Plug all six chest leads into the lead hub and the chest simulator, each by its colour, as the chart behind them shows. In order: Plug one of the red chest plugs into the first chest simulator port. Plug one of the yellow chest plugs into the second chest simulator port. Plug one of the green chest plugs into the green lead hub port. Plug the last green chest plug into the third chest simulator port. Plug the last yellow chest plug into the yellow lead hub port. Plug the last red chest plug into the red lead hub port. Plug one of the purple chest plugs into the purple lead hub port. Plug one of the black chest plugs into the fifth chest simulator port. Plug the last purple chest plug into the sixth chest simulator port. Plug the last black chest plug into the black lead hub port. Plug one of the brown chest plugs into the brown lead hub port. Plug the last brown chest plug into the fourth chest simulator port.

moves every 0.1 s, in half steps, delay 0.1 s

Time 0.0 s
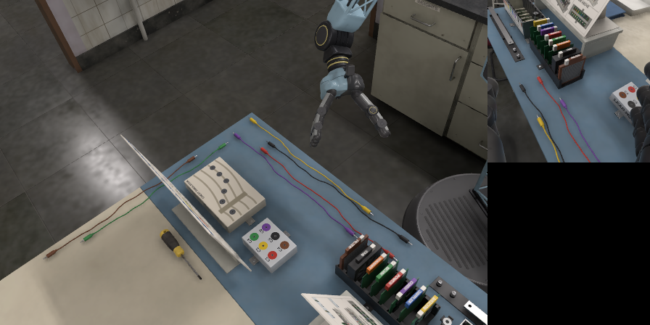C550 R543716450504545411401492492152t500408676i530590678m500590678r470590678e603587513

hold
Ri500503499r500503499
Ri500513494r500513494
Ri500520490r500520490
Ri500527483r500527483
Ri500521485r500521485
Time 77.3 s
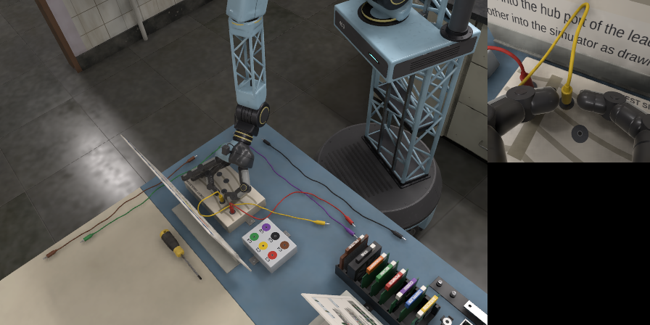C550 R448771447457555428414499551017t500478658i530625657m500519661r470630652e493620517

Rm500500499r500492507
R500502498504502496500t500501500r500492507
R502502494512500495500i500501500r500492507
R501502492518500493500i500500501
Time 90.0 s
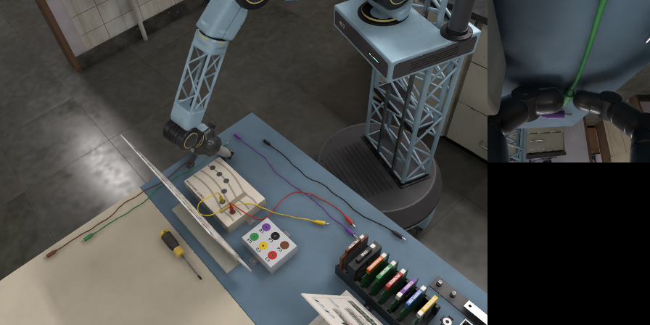C550 R444785511527582550423488562006t500484657i530625657m500513660r470625656e485637515

Rt500500499i500499501m500497498r500499501
Rt500501499i500497502m500496497r500496504
Rt500503498i500496503m500494497r500494505
Rt500504498i500496503
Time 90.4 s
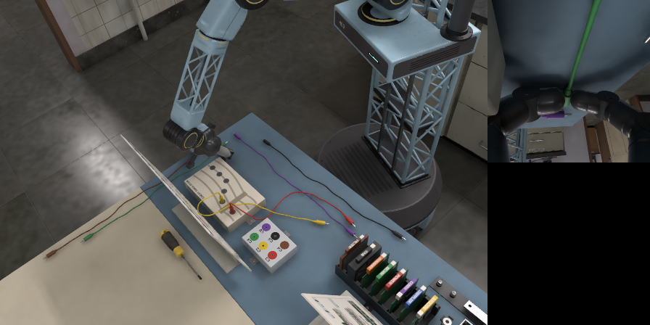C550 R443785511527582550423488562005t500484657i530622659m500512660r470623658e485637515

Rt500505498i500493505m500493497r500496503
Ri500494505r500494504
Ri500494504m500492496r500493505
R502486502496500502500t500506497i500495504m500491495r500494505
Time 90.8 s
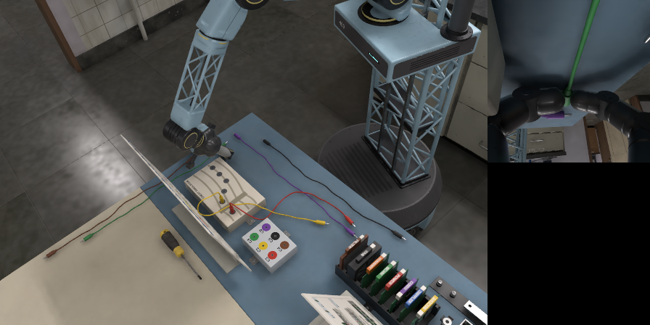C550 R443785511527582550423487562004t500484657i530616663m500512660r470617663e485637515

R506456506486502503500i500495504m500490495r500496503
R515426513480506505500t500507496i500496503r500496503
R524412525480506505500i500495503m500489494
R532406530482506503500t500508496m500488494r500496502e537390572
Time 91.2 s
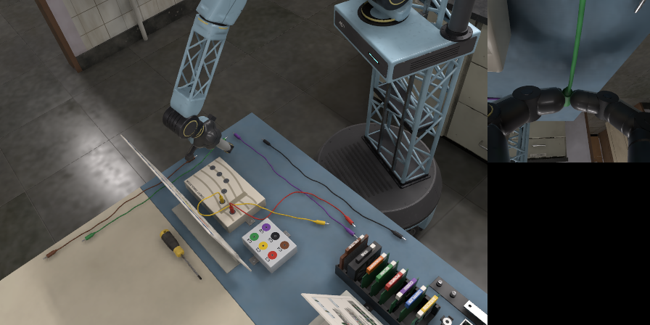C550 R445777512526587543424491564004t500484658i530611668m500512660r470611668e488626521

R538404536482506503500i500497502m500487493e543392577
R541402542484506503500t500509495i500498501m500486492r500497502e553394577
R543404541484506503500t500510495i500497502m500485492r500497502
R543406541486506503500
